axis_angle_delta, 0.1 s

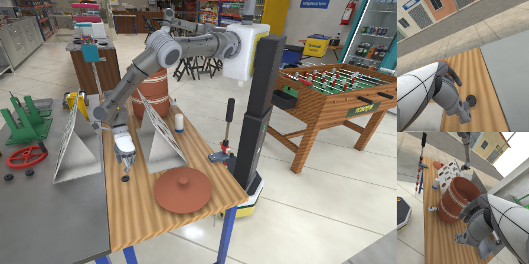R 645 18 1189, 0 0 -100, -27 96 0, 36, tips 14 25 134, 25 77 136, 6 77 136, -11 43 71. L 203 841 874, 11 15 -98, 96 -26 7, 28, tips 15 -20 122, 16 -81 124, 7 -47 80, -11 -43 71. Base. Camera -402 1214 1481, 44 -72 -54, -84 -54 4

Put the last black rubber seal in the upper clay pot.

right position: 0.0 0.0 0.0; gripper: 3.6; thumb: 0.0 0.0 0.0; index: 0.0 0.0 -0.1; middle: 0.0 0.0 0.0; ring: 0.0 0.0 0.0
left position: -0.1 0.0 -0.5; rotation: 0.94 -0.34 0.07 0.2; gripper: 2.7; thumb: 0.0 0.0 0.0; index: 0.0 0.0 0.0; middle: 0.0 0.0 -0.1; ring: 0.0 0.0 0.0
base: 0.0 0.0 0.0
